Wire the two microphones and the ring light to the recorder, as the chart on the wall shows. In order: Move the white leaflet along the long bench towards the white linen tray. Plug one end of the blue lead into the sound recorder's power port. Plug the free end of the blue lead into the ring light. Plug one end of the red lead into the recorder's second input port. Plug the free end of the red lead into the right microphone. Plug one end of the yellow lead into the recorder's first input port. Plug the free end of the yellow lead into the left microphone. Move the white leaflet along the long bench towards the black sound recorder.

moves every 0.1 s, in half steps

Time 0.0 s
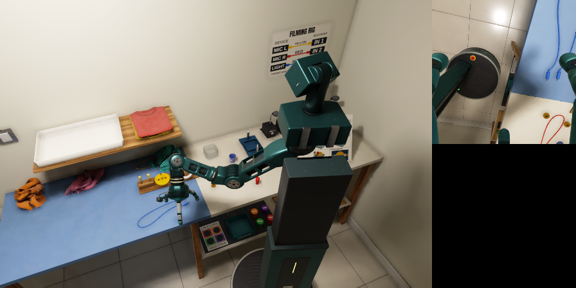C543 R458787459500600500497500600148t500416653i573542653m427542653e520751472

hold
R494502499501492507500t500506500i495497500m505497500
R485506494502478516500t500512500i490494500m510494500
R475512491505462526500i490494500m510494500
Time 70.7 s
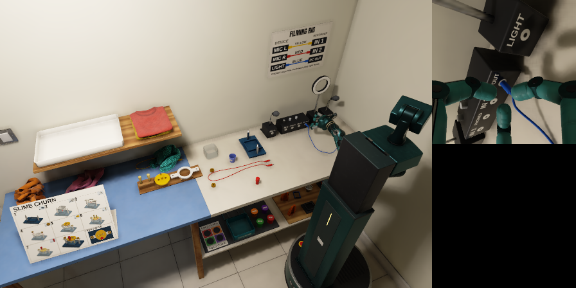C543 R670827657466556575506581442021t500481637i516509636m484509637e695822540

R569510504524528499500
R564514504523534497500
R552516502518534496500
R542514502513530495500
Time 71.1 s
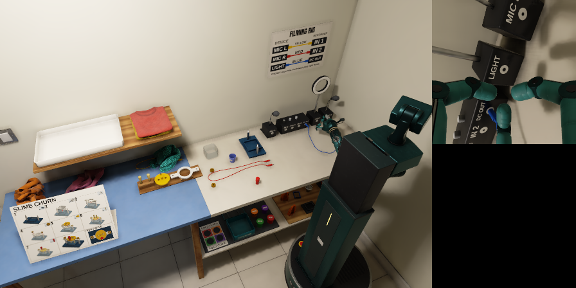C543 R683830658487544589495589455021t500481637i516509636m484509637e696826534

R542514502512532493500
R554514501511542494500
R570516499508554497500
R577512491498558501500
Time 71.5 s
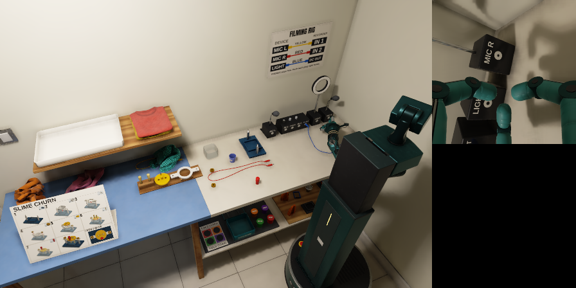C543 R698833658519538590484592464021t500481637i516509636m484509637e693826534

R575506482488558507500
R573502473475554514500
R567498465469550519500
R565490457466546521500
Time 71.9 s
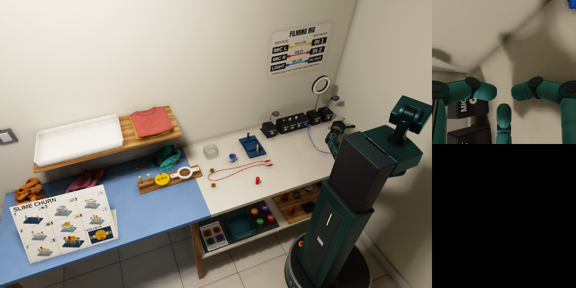C543 R714834651546557568459582459021t500481637i516509636m484509637e691822539

R563482451465544520500
R556478451466536519500
R545480457472528517500
R535484467479520512500
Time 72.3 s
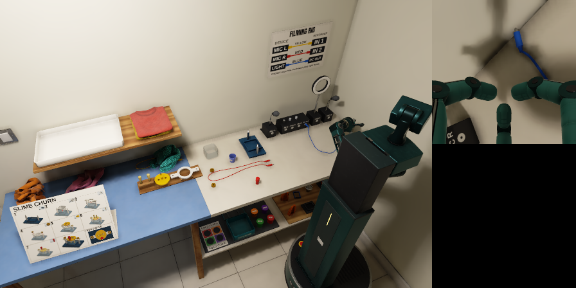C543 R726831640550576541438565455021t500481637i516509636m484509637e693817545

R524488479486514508500
R513492487492508503500
hold
hold
hold
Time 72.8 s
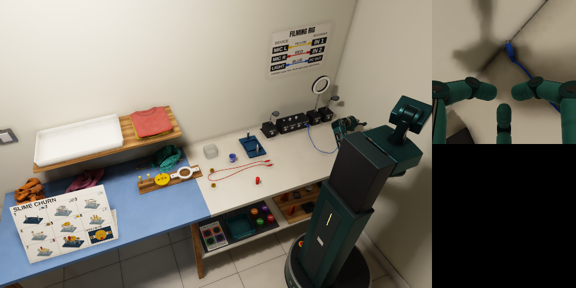C543 R728829638550579534435561455021t500481637i516509636m484509637e694815547

R523518500
R544536498
R550546496
R546544497
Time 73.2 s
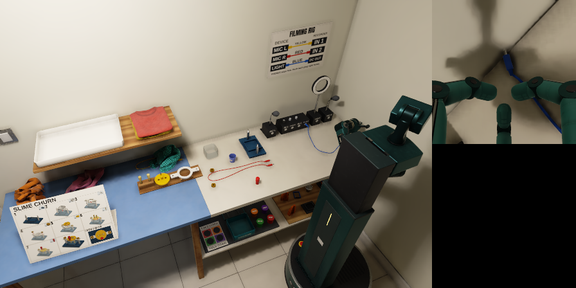C543 R736836637550579534435561455021t500481637i516509636m484509637e697817546

R530542499
R514536499
R506526501
R503516500t500503500i498499501m503498500
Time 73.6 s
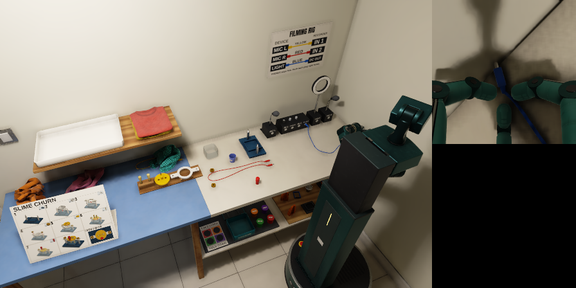C543 R740843637550579534435561455021t500481637i516509636m484509637e699818544

R501508502t500505500i496498501m505497500
R500504500i496498500
R500502500t500504500i495497500m505497500
Rt500504500i495497500m505497500
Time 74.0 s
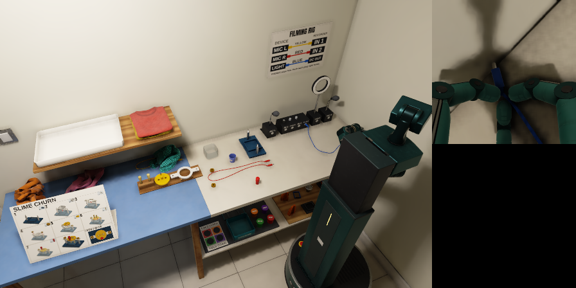C543 R740845637551579534435561455011t500486636i513507637m489507637e699818544

Rt500504500m505497500
Rt500504500i495497500m505497500
Rt500505500i495497499m505497499
R499498498t500505500i495497499m505497499
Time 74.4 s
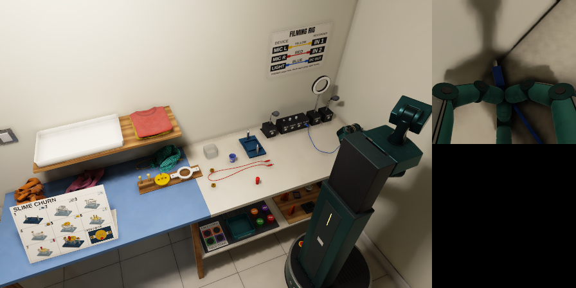C543 R740845637550579534435561455002t500491637i509505638m493504638e699818544

R493496495500496500500t500505500i494497499m506497499
R486494488500490500500t500506499i498499498m502499498
R475494481500484500500t500507498
R466496473501478502500t500504497i494496495m506496495
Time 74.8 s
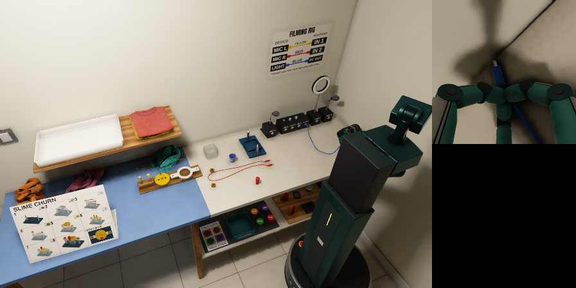C543 R737844635548579538438561451000t500494638i509505639m492505639e699822540

R462498471500474500500t500507493i487493490m513492490
R462500471500474500500t500512489i481489484m520489483
R463500473500474500500t500516486i477487478m523487477
R465500472500476500500
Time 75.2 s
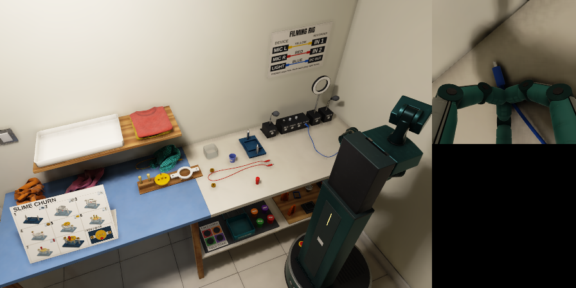C543 R729844629539579547449561439000t500495637i508504638m493504638e698829528

R470500478500480500500
R478500484500486500500
Rt500508491i484491485m516491485
R499500498500498500500t500495498i498499494m501499494
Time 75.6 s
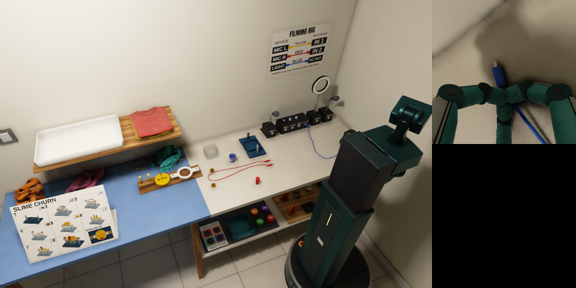C543 R724844625534579551456561434000t500495637i508505638m493504638e698832523

Rt500487499i509505498m491505498
Rt500486501i510506499m488507499
Rt500489501i511507500m488507500
Ri506503501m494504501
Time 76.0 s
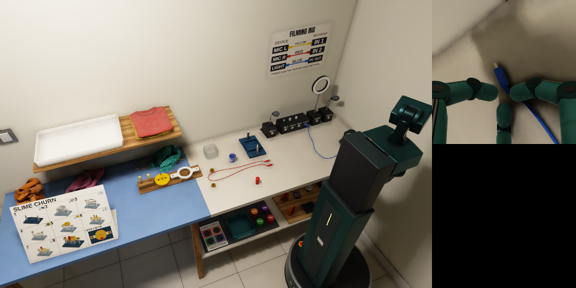C543 R724844625534579551456561434021t500481637i516509636m484509636e698832523

Ri501501500m498501500
Rm501500501
hold
R499498498
R499480498
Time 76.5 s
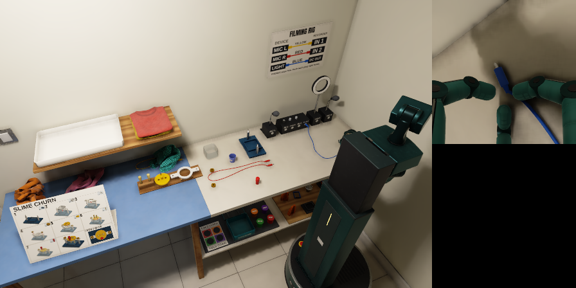C543 R724843625534579551456561434024t500480636i518510636m482510637e698832523

R498464501498502501500
R494460505498512501500
R489466506500522500500
R485472510500528500500
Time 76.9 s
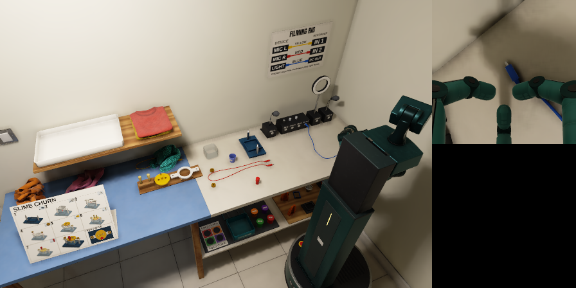C543 R722836626538579548450561438024t500480636i518510636m482510637e696829528

R485476510500532500500
R485478510500534500500
R485480510500532500500
R486484508500526500500
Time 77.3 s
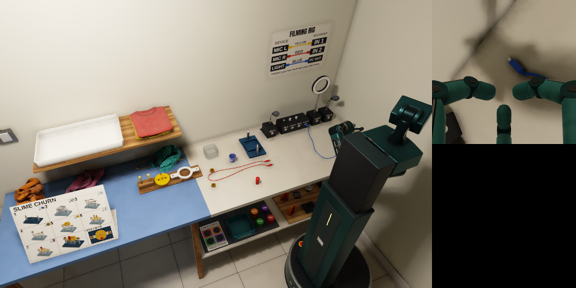C543 R719831628549579536436561454024t500480636i518510636m482510637e690822538

R491488507500518500500
R495492504499508498500
hold
hold
hold
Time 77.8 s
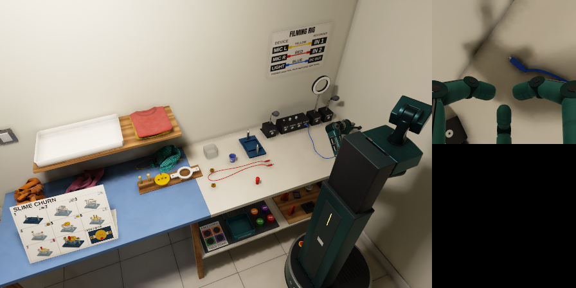C543 R718829629552579533433561457024t500480636i518510636m482510637e688819542

R529526498500502500500
R555550495500504500500
R553556494
R539550495501502502500
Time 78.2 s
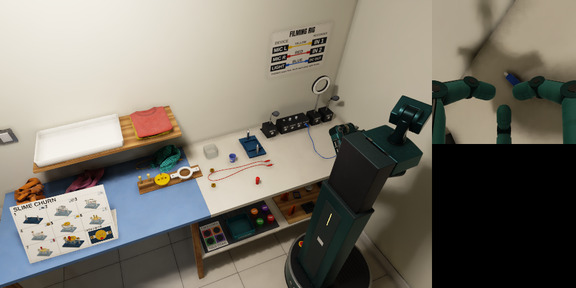C543 R727838628552579532432561458024t500480636i518510636m482510637e692822539

R520540497
R506530498t500502500i498499500m503498499
R500520500t500505500i496498500m505497499
R500514500m505497500
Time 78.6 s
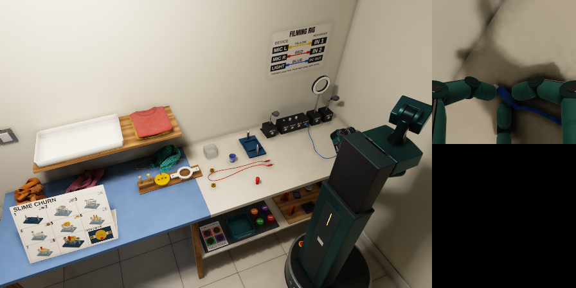C543 R729845627552579532432561459020t500482636i516509636m484509636e694823538

R500508500t500504500i496498500m504498500
Rt500504500i497498500m504498500
Ri497498501m504498500
Rt500504500i501500500m500500499
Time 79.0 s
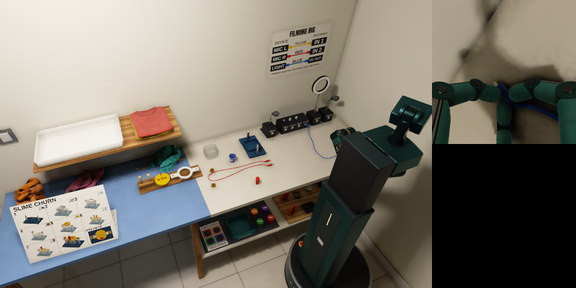C543 R729845627552579532432561459012t500487636i514508636m488507637e694823538

Rt500504500m500500499
R501506502500500500500t500504500
Rt500504500
Rt500504500
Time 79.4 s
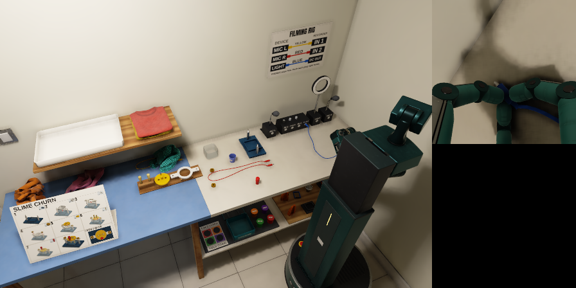C543 R729845627552579531432561459010t500491636i514508636m488507636e694823538

Rt500500499i498499499m503499498
Rt500501498i496498498m505497497
hold
R500506500
hold
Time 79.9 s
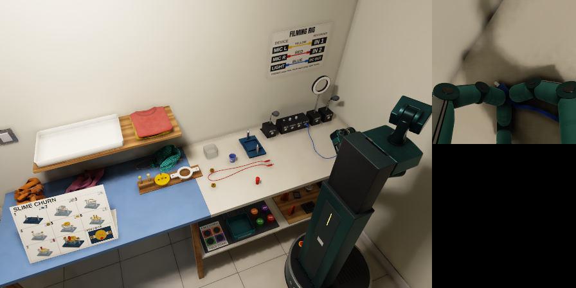C543 R729845628552579531432561459009t500493635i514508636m488507636e694823538

R500500500
hold
hold
hold
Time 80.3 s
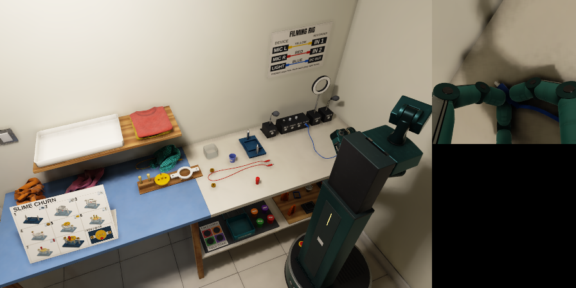C543 R729845628552579531432561459009t500493634i514508636m488507636e694823538

hold
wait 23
R500494500
R500484500
R501468502
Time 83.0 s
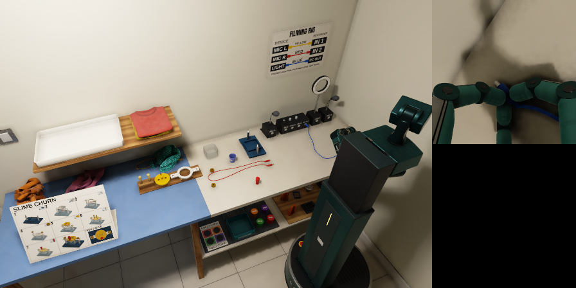C543 R729844628552579531432561459009t500493634i515508636m488507636e694823538

R498456501503498498500m504498497
R488456504513490490500
R476466508522478483500
R470468513532470475500
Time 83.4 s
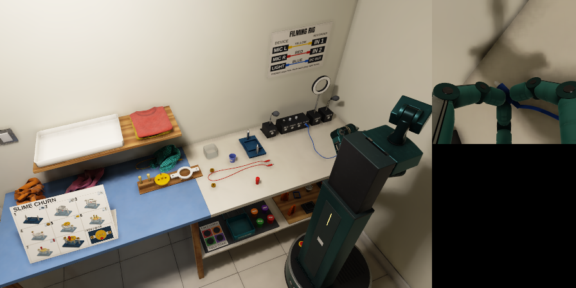C543 R727835629554573543440569459009t500493634i515508636m488507636e693825535

R465468517536464472500
R460470521536458472500
R457472526535454473500
R452478533529450475500
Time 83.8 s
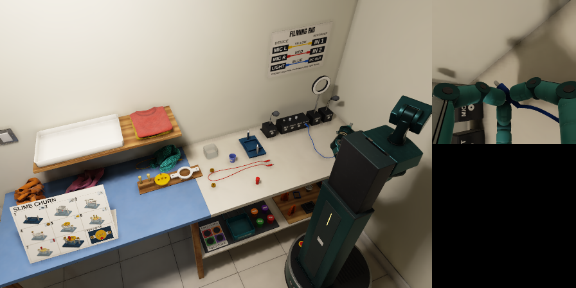C543 R720828634551549571464587465008t500493634i515508636m488507636e694832522

R446488538521446478500
R445500546510442484500
R447510549500440490500
R459512542492450496500
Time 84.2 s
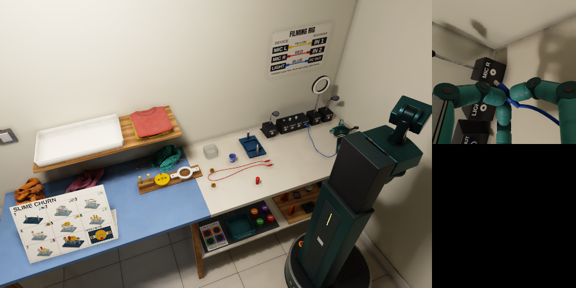C543 R707825643522534591491594468008t500493634i515508636m488507636e697833520

R469508535489460499500
R473502531489466499500
R473498531489468499500
R467498533485464497500
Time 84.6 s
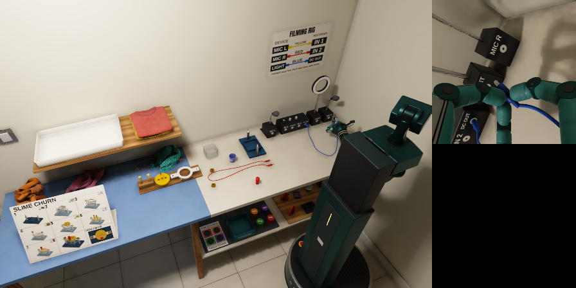C543 R698827652493542590505591458009t500493634i515508636m488507636e701830527

R464506538478464494500
R462518540469468493500
R464526536465474492500
R470526526465482492500
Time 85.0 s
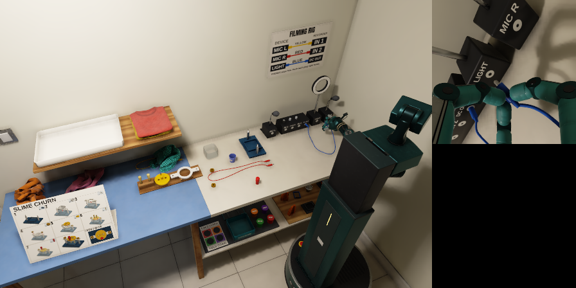C543 R689831660475561575522579443008t500493634i515508636m488507636e703820541

R476522518468488492500
R481516512474494493500
R486512508479496493500
R491508505485496494500
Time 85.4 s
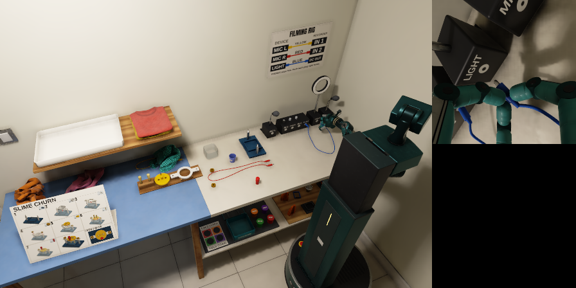C543 R685836663475576560530565430009t500493634i515508636m488507636e702812550

R494504502491498495500
hold
hold
hold
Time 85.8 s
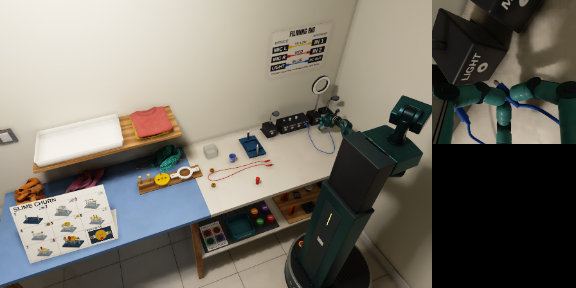C543 R684837663476579556532561427009t500493634i515508637m488507636e701810552

hold
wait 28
R494500512501496502500
R493500523504494505500
R494500522505496503500
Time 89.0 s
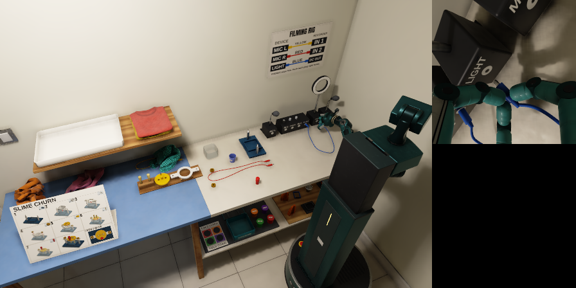C543 R683837665474579556533562429009t500493634i515508637m488507636e702807554

R497502515
R496500508
hold
hold
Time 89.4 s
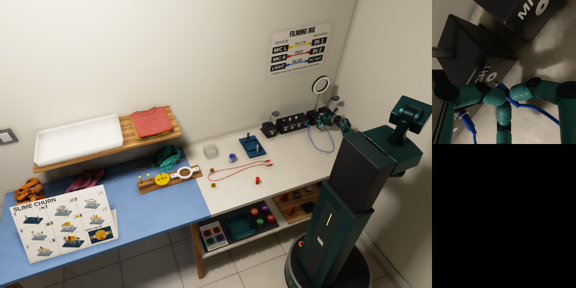C543 R682837668473577557533564430009t500493634i515508637m488507636e702805556

hold
hold
R500500503500498500500
R498500507
R496500508
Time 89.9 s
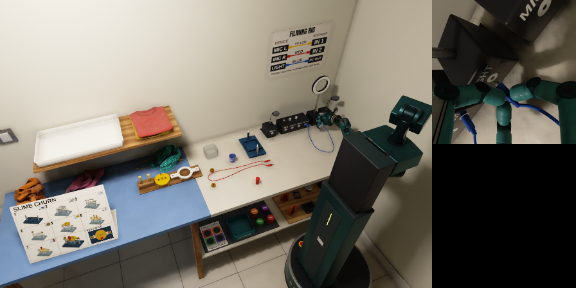C543 R682837668472577557533564430009t500493634i515508637m488507636e702803557

R496500508501500502500
R498496507509500505500
R498496504520500510500
R501498502519500508500
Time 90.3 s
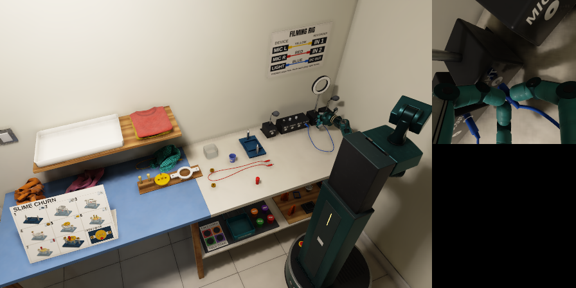C543 R681837670470574561532568434009t500493634i515508637m488507636e702804556

R500498500
hold
hold
hold
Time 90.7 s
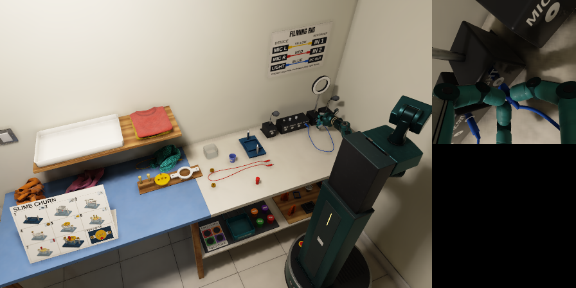C543 R681836670468569565530572438009t500493634i515509637m488507636e702806555

hold
hold
hold
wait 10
R501498502501500502500t500502499i494496496m505497497
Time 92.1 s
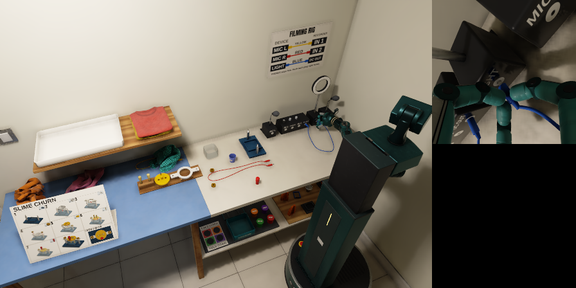C543 R681836670468569565530572438009t500493634i515509637m488507636e702805555

R500496503504500502500t500506496i488493491m511493492
R500496503504500502500t500511492i481489484m517490485
R500500500505500503500t500510492i480489483m518489484
R498500501507500502500t500506495
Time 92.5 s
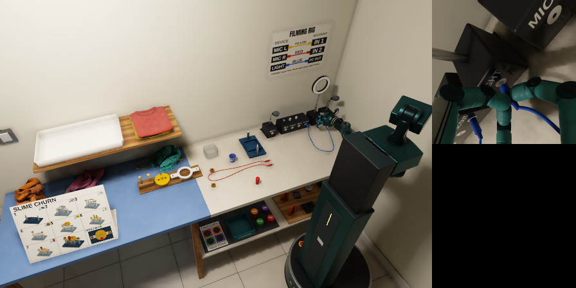C543 R681835670467566567528575440004t500500630i515509636m489507635e702806555

R498500501506500501500
R498500504
R496500508501500502500t500504497
R495498509
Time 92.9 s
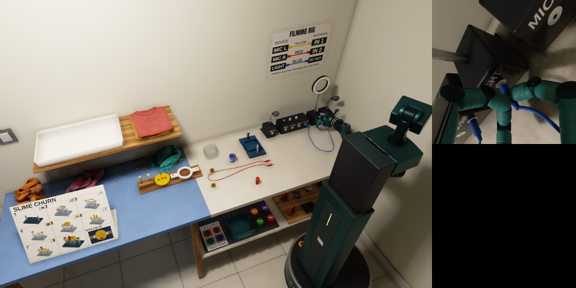C543 R681836671467564569528577442004t500500630i515509636m489507635e702806555

R495498509
R494498512
R493498513
Rt500506497i484491487m519489486
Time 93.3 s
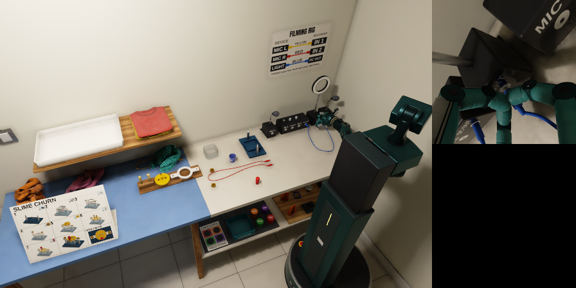C543 R680835673466564569527577442000t500500629i510506633m490506634e702803557

R498498501
Ri483490487
Rt500506496m520489484
Rt500507495
Ri482490485
hold
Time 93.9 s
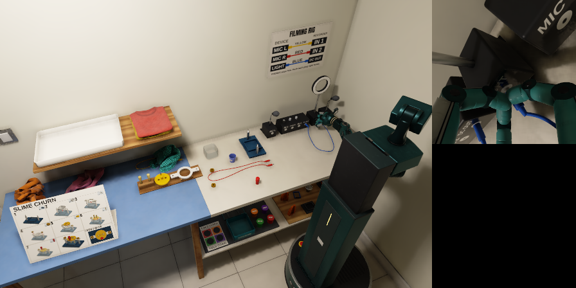C543 R680835673466564569527577442000t500501631i510506635m490506636e702803557

R502500499t500502498i486492490m515491488
R502498496t500494503i493496497m507496496
R504498492t500486504i504502501m496502500
R504496489499502498500t500481505i507504501m492504501
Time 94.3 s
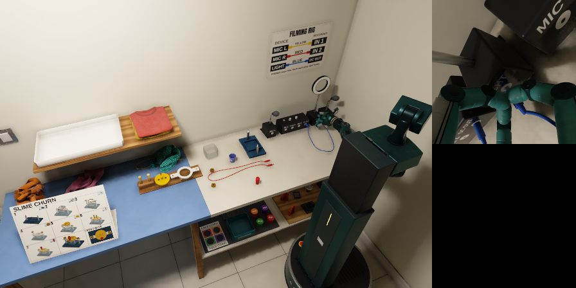C543 R681834672466564569528577442001t500498632i510506636m490506636e702805556

R508498484496510498500
R509498483495518497500t500490502
R508502484496514498500
R506506488t500498500i501501500
